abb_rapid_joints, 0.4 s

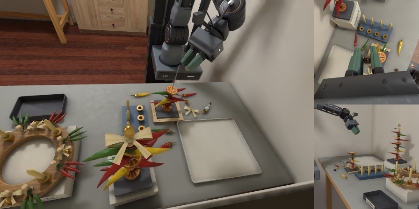R joints -6 -2 110 -48 60 -94, 481 -74 1116, 36 -61 -71, -86 -51 0, 19. Torso joints 440. Base. Camera 854 -263 1392, -59 18 -78, 13 98 13
MoveAbsJ [-6.5,-2.4,110.3,-47.9,60.3,-93.7], vmax, fine, tool0;
g_MoveTo 19.0;
Set_torso [439.8];
Set_base [0.0,0.0,0.0];

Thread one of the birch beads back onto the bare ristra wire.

MoveAbsJ [-4.2,-7.8,116.0,-47.8,58.6,-95.2], vmax, fine, tool0;
g_MoveTo 15.7;
